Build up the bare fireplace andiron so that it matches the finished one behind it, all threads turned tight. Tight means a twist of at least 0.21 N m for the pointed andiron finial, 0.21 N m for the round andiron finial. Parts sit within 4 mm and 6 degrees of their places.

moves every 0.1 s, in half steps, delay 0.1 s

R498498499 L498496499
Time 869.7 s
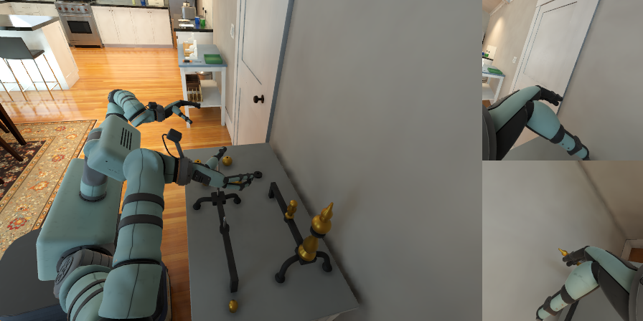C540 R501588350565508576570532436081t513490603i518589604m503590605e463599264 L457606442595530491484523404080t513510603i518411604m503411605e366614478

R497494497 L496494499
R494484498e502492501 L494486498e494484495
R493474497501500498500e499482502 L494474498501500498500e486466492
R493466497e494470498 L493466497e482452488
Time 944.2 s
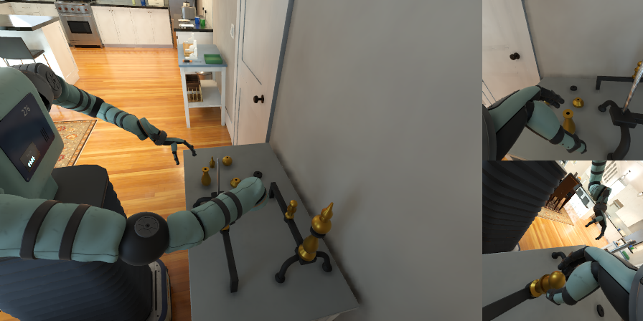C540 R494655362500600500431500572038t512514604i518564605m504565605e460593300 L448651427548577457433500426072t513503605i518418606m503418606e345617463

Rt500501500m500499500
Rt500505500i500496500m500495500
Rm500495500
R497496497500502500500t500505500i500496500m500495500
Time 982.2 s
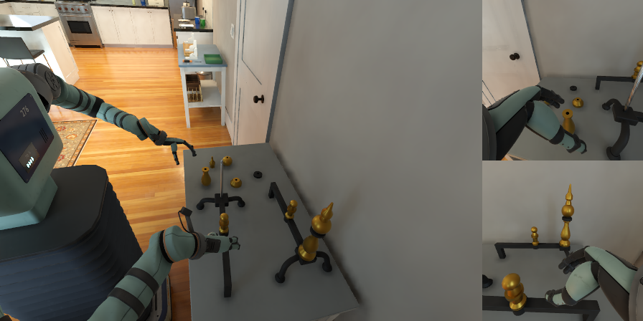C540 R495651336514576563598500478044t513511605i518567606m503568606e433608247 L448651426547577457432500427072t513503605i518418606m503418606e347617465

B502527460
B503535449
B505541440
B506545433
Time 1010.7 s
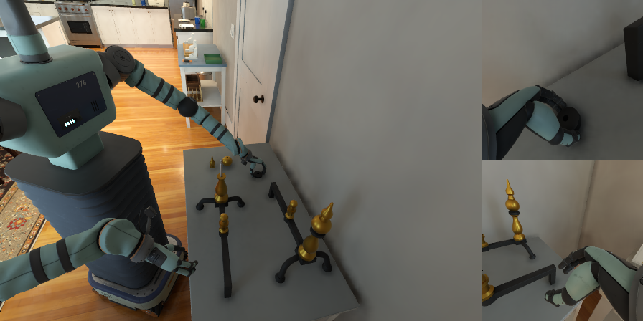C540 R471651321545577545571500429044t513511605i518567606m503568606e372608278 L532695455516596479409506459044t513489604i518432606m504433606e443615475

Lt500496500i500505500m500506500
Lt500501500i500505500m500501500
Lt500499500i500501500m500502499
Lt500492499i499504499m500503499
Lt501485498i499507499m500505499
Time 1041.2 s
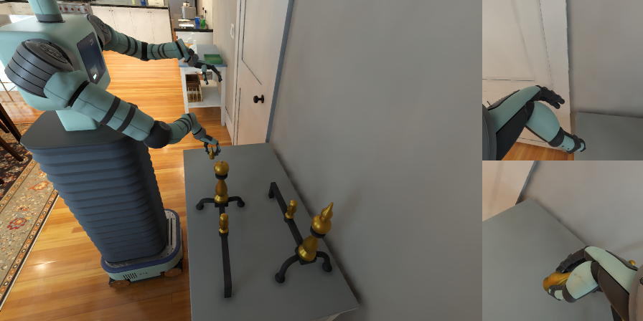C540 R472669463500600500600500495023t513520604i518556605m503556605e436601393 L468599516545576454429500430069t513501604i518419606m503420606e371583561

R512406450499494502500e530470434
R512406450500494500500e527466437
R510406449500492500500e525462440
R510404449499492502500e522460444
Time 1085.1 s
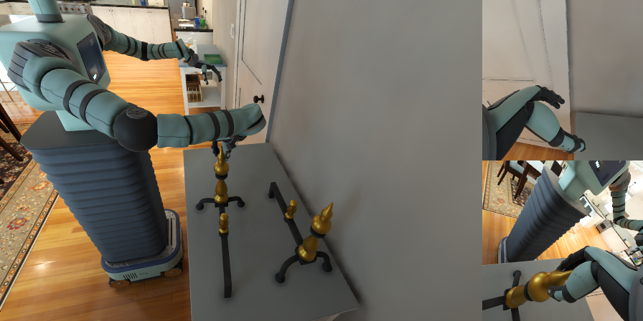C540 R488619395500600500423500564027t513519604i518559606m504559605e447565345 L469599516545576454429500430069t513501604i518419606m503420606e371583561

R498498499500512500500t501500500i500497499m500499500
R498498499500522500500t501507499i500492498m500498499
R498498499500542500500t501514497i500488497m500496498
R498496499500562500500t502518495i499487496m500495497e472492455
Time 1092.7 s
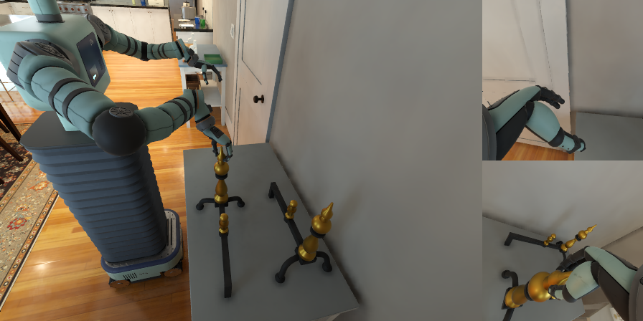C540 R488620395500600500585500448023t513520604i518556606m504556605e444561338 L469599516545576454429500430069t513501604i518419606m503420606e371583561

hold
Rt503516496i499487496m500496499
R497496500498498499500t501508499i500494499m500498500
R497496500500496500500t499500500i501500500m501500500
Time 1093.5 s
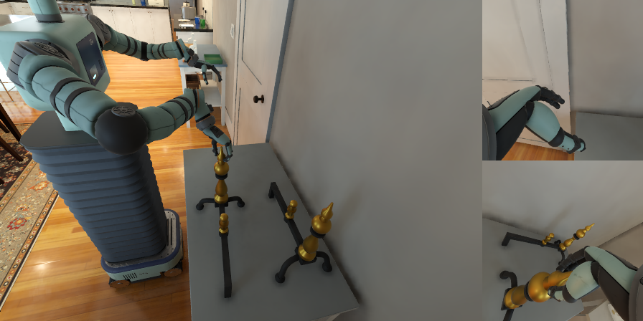C540 R488620396500600500587500450027t512518605i518558606m503558606e443561338 L468599516545576454429500430069t513501604i518419606m503420606e371583561

R496498499500420500500t500495500i500508499m500506500
R496496499502404501500t501497500i500506499
R497496497502396501500i500503500
R497498497502396501500
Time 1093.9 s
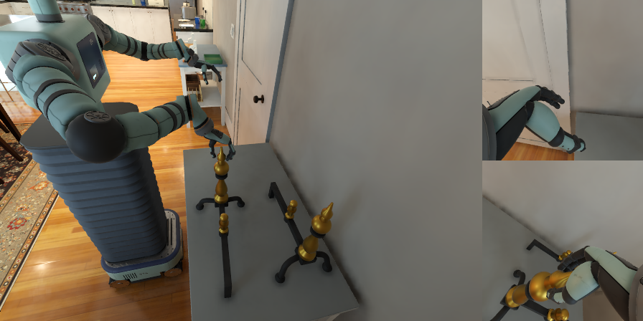C540 R488620396499600499600501505037t512514605i518564605m503563606e436559328 L468599516545576454429500430069t513501604i518419606m503420606e371583561

R497498497502402501500
R498496499502408501500
R501496498503412500500
R501496498503412500500
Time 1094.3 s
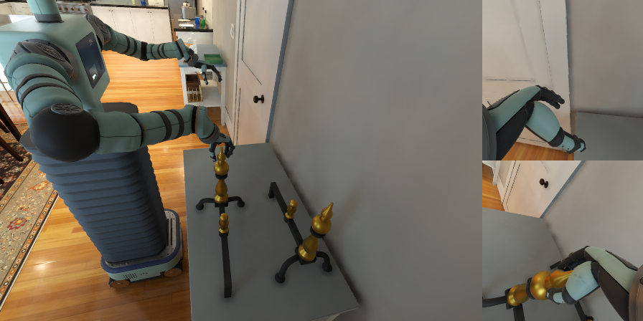C540 R487620395499600498570502572038t513514605i518565606m503564606e431553323 L468599516545576454429500430069t513501604i518419606m503420606e371583561

R500496500500408500500
R497496500500400500500
R496496502502396501500
R497496503502394501500
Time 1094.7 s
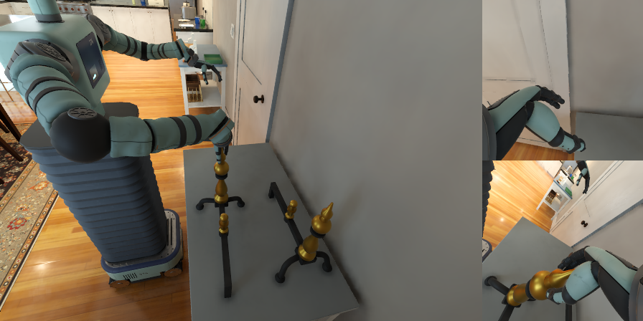C540 R488620395500600498507502600038t513514605i518565606m503564606e435558327 L468599516545576454429500430069t513501604i518419606m503420606e371583561

R497496503500394500500
R497496500500394500500e554508582
R497496500499410502500
R497496500497452500500
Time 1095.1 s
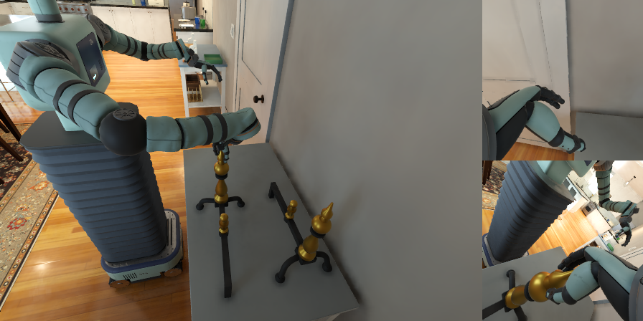C540 R488620395500600501433499575038t513514605i518565606m503564606e446563342 L469599516545576454429500430069t513501604i518419606m503420606e371583561

hold
hold
R497496497498500499500
Rt500505500i500494500m500495500
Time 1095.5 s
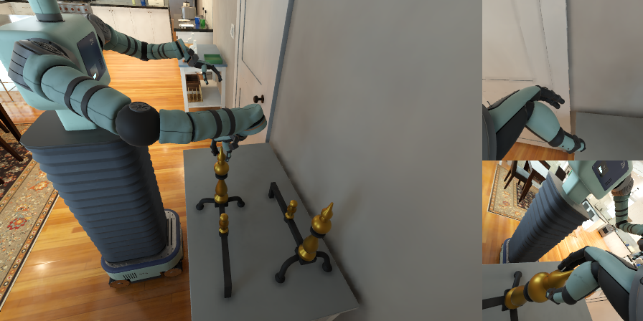C540 R488620395500600500419500559038t513514605i518565606m503564606e448563347 L468599516545576454429500430069t513501604i518419606m503420606e371583561

R498498499t500506500i500493500m500494500
R498498499500502500500i500493500m500494500
R497498500500504500500t500505500i500493500m500494500
Rt500504500i500498500m500494500
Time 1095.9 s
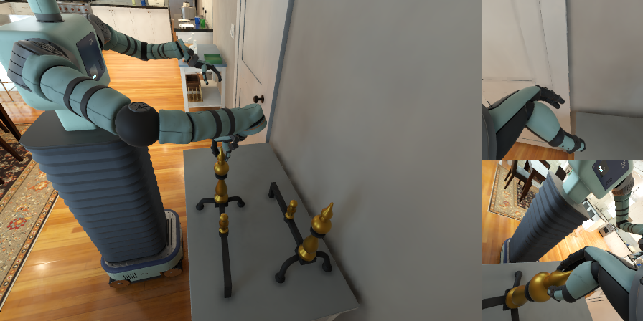C540 R488620395500600500419500559027t513519605i518559606m503559606e448563347 L469599516545576454429500430069t513501604i518419606m503420606e371583561

R497496497500504500500t500502499i500495498m500499499
R498498499500508500500t501509497i500492497m500498498
R498498499500514500500t501515496i499488497m500496498
R498496499500528500500t502517496i499488497m500494498
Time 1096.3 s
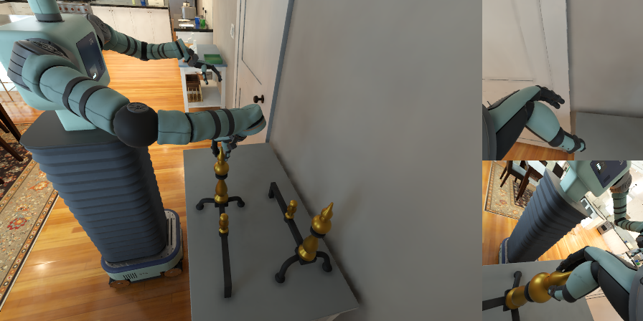C540 R488620395500600500423500563024t513520604i518557605m503557605e448563345 L468599516545576454429500430069t513501604i518419606m503420606e371583561

R498496499500548500500
R497496500501568498500t502517495i499487496
R497496500500586497500e459486436
R498496499498596499500
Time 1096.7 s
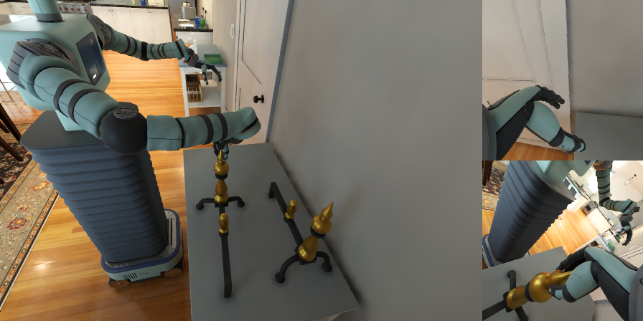C540 R488620395500600499448500585023t513521604i518557606m503557605e443563338 L469599516545576454429500430069t513501604i518419606m503420606e371583561

R498496499501600498500
R498496499501600498500
R498498499501598498500
R498498499501594498500
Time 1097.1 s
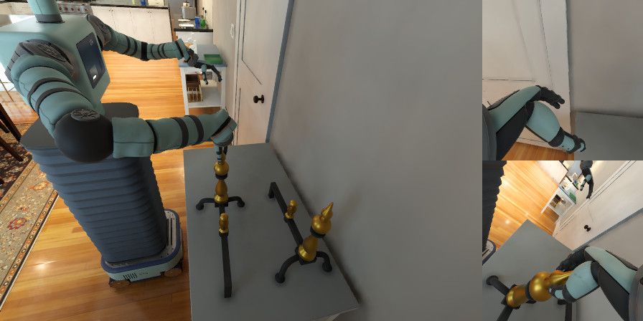C540 R488620395500600499519501598023t513521604i518557606m503557605e434557326 L468599516545576454429500430069t513501604i518419606m503420606e371583561

R498496499500590500500
R498496499500588500500
R498498499500592497500
R498496499500600497500
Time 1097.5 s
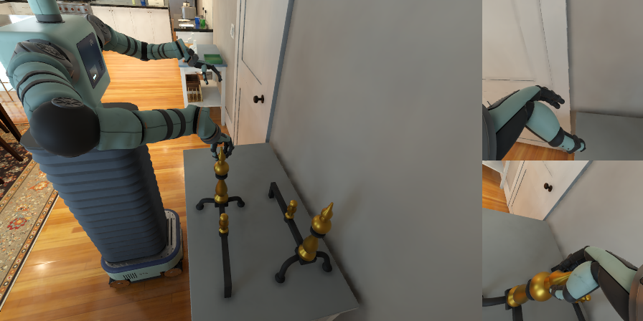C540 R488620396499600499582502557023t512521604i518557606m503557605e432553323 L469600516545576454429500430069t513501604i518419606m503420606e371583561

R500496497501602498500
R500496497500602497500t505516496e544526548
R500496497498602499500
R500496497498596499500t508516496i498487496
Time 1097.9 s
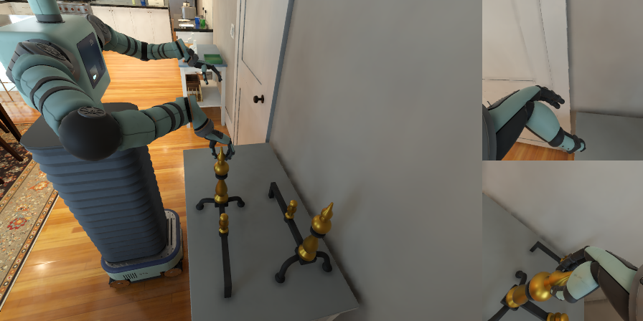C540 R488620396500600500600500493023t509521604i519556606m503557605e437558329 L468599516545576454429500430069t513501604i518419606m503420606e371583561

R498496499498562499500
R497494497498524499500t511517495
hold
Rt514517495
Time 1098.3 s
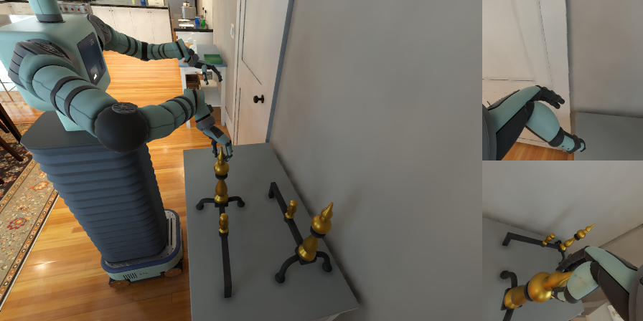C540 R488620395500600499586499449022t507521604i518556605m503556605e444560338 L469600516545576454429500430069t513501604i518419606m503420606e371583561

R497496500
hold
hold
R497494503
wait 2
Rt508510498i499493498m500498499
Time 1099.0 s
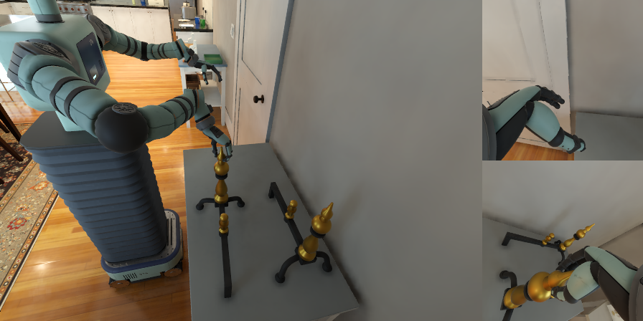C540 R488620395500600499586499450022t508521604i518556605m503556605e444560338 L469599516545576454429500430069t513501604i518419606m503420606e371583561

Rt501501500i500499500m500499500
Rt500499500i500501500m500501500
R496496502503498500500t500499500i500501500m500501500
R494498498512490494500t501498500i500502500m500502500
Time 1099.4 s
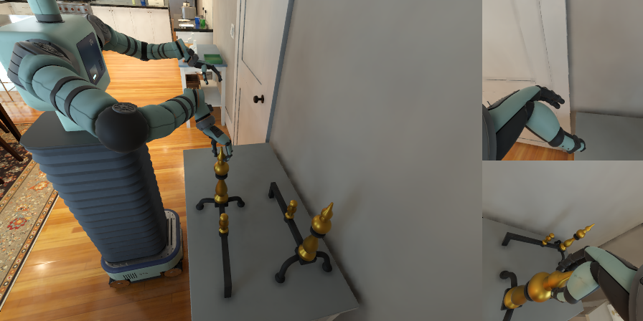C540 R488620396500600500586499450026t507519604i519558606m503557605e444560338 L469599516545576454429500430069t513501604i518419606m503420606e371583561

R495498493522484489500t501497500i500502500m500502500
R493496492524478489500t502493500i499508499m500508499
R495496493526476487500t503494500m501508499
R498498493527476489500t504496501i499505500m501505500
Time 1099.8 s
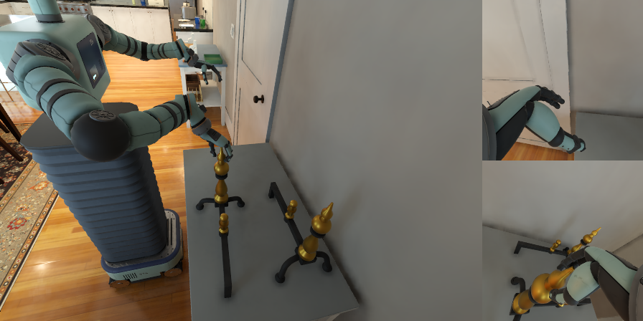C540 R488619395507598518593499464038t509514604i518565605m503565605e436560328 L468599516545576454429500430069t513501604i518419606m503420606e371583561

R498500493528476491500i500501500
R498498496529476493500
R498498496531476494500t501500500
R499500494529476495500
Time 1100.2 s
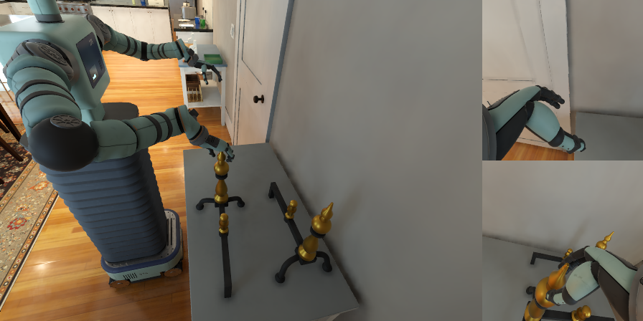C540 R488619395508591540598500482041t512512605i518566605m504566605e427557320 L469599516545576454429500430069t513501604i518419606m503420606e371583561

R499500494529476495500
R500500497531476497500
R500500497530478501500
R500500497526480500500
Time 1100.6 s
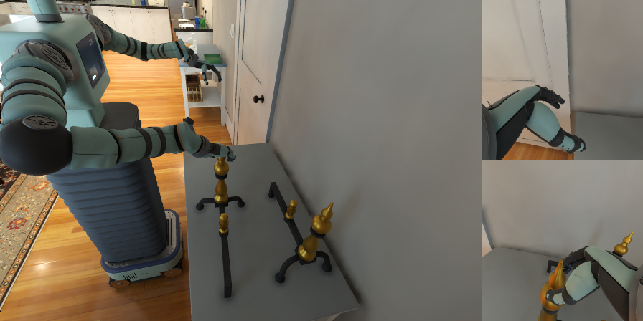C540 R488620395500581559600500500041t512513605i518566605m504566605e422555316 L468599516545576454429500430069t513501604i518419606m503420606e371583561

R500498497520484501500
R498496499510492500500
hold
hold
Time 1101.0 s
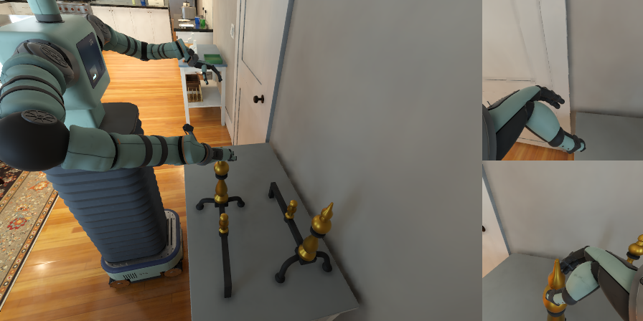C540 R488620394495575566600500507041t512513605i518566605m504566605e422553316 L469599516545576454429500430069t513501604i518419606m503420606e371583561

hold
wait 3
R499498502503500500500t500505500i500495500m500495500
hold
Rt500505500i500495500m500495500
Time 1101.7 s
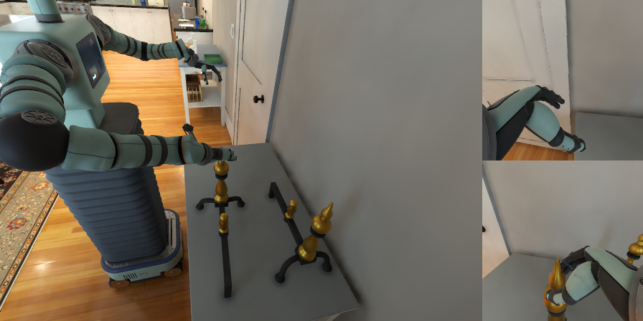C540 R488620395495574567600500507036t512515605i518563605m504563605e422554316 L469599516545576454429500430069t513501604i518419606m503420606e371583561

Rt500505500i500495500m500495500
Ri500496500m500495500
Rt500504500i500495500m500495500
Rt500501500i500499500m500499500
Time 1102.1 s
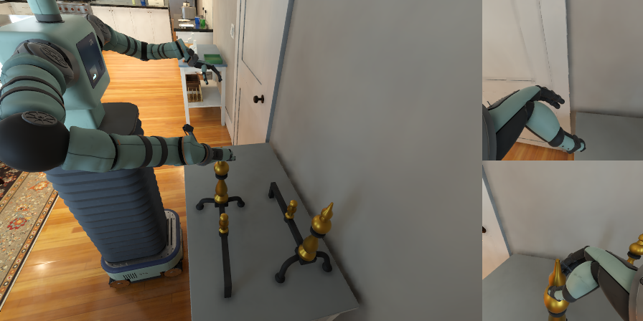C540 R488620394496574567600500507027t512519605i518559605m504558606e422554316 L469599516545576454429500430069t513501604i518419606m503420606e371583561

R497496500t501512497i499493498m500497498
R497496500500502500500t502524492i499486495m500493497
R496496502500504500500t503530488i499481493m500490496
R494498501500510500500
R494498501500520500500t504529488i499480493m500489496
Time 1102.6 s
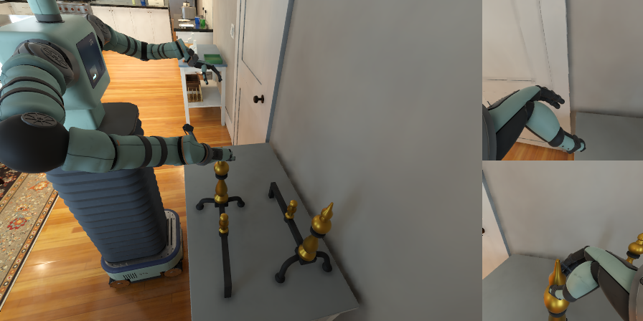C540 R488620395496574567600500505023t512522604i518558605m503557605e422555316 L468599516545576454429500430069t513501604i518419606m503420606e371583561

R494498501500530500500e481544495
R494498501500536500500t505528489
R494498501500538500500
R496498499500538500500
